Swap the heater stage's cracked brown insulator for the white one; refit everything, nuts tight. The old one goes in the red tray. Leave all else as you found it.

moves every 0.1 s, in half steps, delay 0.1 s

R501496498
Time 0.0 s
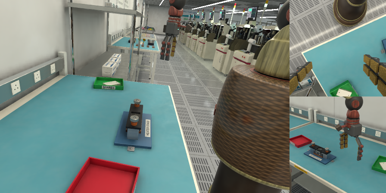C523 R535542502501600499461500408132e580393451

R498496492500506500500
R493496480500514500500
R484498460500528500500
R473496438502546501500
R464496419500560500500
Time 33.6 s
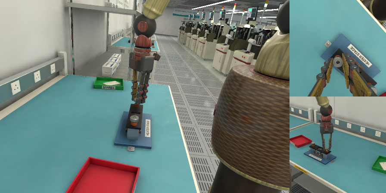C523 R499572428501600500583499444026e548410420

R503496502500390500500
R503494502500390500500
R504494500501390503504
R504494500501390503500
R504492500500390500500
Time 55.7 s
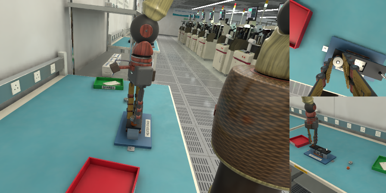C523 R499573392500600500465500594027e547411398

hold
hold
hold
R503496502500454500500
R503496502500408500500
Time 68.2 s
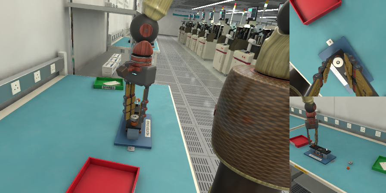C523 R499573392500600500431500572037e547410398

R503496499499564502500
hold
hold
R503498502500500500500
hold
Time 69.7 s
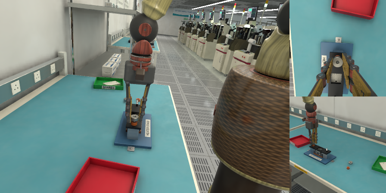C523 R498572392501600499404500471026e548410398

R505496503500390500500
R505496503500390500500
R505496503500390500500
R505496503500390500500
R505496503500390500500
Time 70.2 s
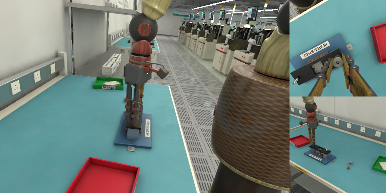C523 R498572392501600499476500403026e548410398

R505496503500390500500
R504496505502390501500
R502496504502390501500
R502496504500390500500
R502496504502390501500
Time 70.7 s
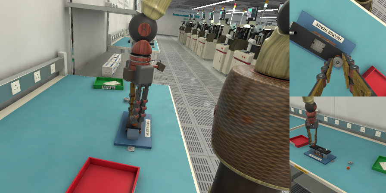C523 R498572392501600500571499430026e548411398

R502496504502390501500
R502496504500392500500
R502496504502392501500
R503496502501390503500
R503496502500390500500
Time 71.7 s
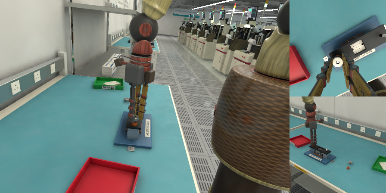C523 R498572392501600500537499593026e548410398

R502496501499498502500
R502496501499552502500
R502496501500590500500
R502496501500606500500
R502496501500608500500
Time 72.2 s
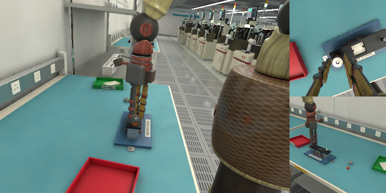C523 R498572392501600501557499582037e548410398

R502496501500606500500
R502496501500606500500
R503496502499608502500
R502498504499608502500
R502496504500608500500
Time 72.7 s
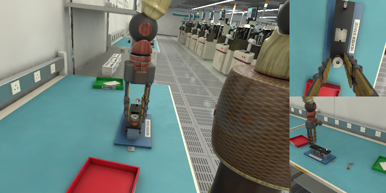C523 R498572392501600500600499494037e548410398

R502496501500608500500
R502496501500608500500
R503498502500608500500
R503496502500608500500
R504496500498606499500
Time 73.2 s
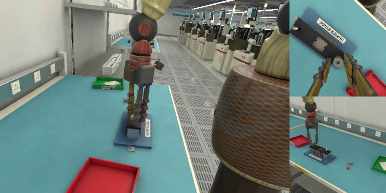C523 R498572392501600500547500412037e548410398

R503496499498606499500
R503496502500608500500
R503496502500608500500
R504498500500608500500
R504498500500608500500
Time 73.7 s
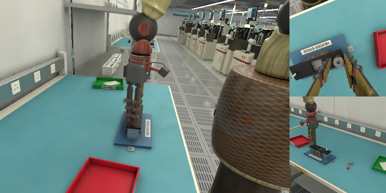C523 R498572392501600499449500414037e548410399

R503496499500606500500
R502496501500606500500
R503496502500608500500
R504496500500608500500
R503496499499608502500
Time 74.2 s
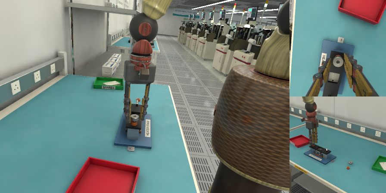C523 R499572392501600499400501498037e548410398

R503498499499608502500
R502498501500608500477
R502496501500606500500
R502496501500600500500
R503496499500562500500
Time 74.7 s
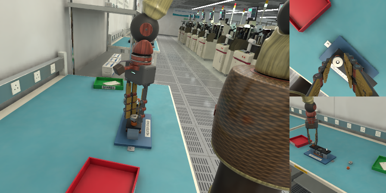C523 R498572392500600500445500584037e548410398

R503496499500522500500
hold
hold
hold
hold
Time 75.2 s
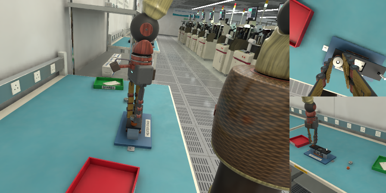C523 R499572392500600500462500592027e548410398

R502496501500454500500
R503496502500408500500
R503496502500392500500
R503496502500390500500
R503496502500390500500
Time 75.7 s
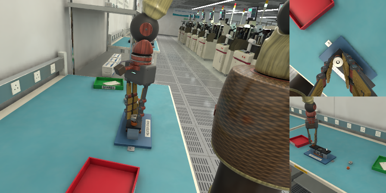C523 R499572392500600500414501551026e548410398

R503496502500392500500
R503496502500392500500
R503496502500390500500
R503496502500390500500
R503496502500392500500
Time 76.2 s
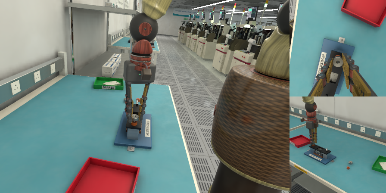C523 R498572392501600499413501452026e548410398

R503496502499392502500
R503496502499390502500
R503496502502390501500
R503496502502390501500
R503496502500390500500
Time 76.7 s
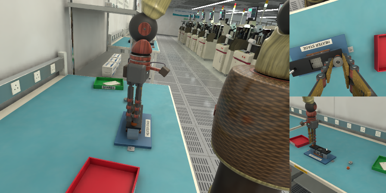C523 R498572392501600500497500400026e548410398

R503496502500392500500
R503496502500392500500
R505496503502390501500
R505496503502390501500
R503496502500392500500
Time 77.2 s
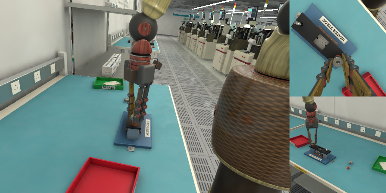C523 R498572392501600500584499446026e548410398

R503496502502392501500
R503494502502390501500
R503494502502390501500
R503494502502390501504
R502492504502390501500
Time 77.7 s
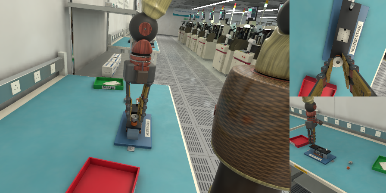C523 R498572392501600500589499545026e548410398

R502492504502392501500
R502490504502392501500
R502490504499398502500
R502490504499436502500
R502494501502478501500
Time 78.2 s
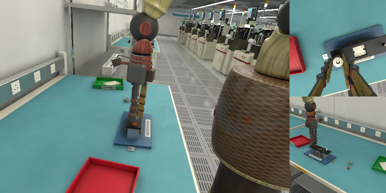C523 R498571392500600499514501599026e548409399

R502496501
hold
hold
hold
R502488501
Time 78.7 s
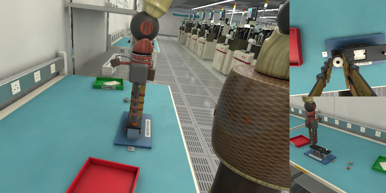C523 R498571392500600500510500600026e548409398

R502478501
R502470501
R504468498500504500500
R515468479500510500500
R527472458500514500500
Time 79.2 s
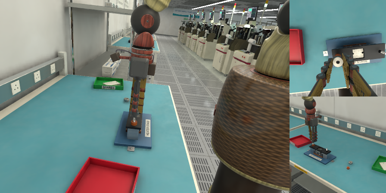C523 R499565391500600500512500599026e553405397

R541484434498518499500
R548498417498522499500
R547522419498526499500
R538546430497530501500
R525574457497530501500
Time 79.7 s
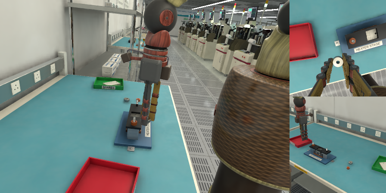C523 R509566371500600501532499595026e556405385

R514592480497526501500
R506588497497520501500
R503572502497516501500
R503546502497512501500
R505526503
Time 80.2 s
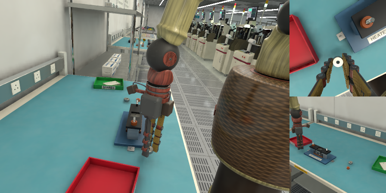C523 R511588367500600500551500586026e545421380

R503514502
R502510501
R502506501
hold
hold
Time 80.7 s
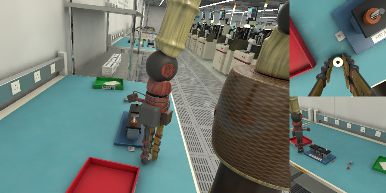C523 R512592367500600499552500586026e544424379

R502498501500500500514
hold
hold
hold
hold
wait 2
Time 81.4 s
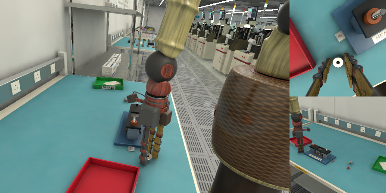C523 R512593367500600499552500586040e544424379

hold
R503488502
R503476502
R502454501500504500500
R500428504500512500500
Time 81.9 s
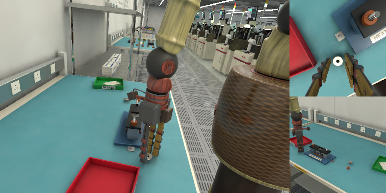C523 R512588367500600499553500585041e546420380

R495408513500518500500
R492400526500522500500
R478412545500524500494
R465436568501524498500
R457466582501522498500
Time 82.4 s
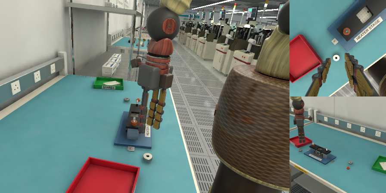C523 R507565377499600499569501573040e556404390

R456492583501520498500
R465506568502516501500
R479512544502510501500
R492510521502506501500
hold
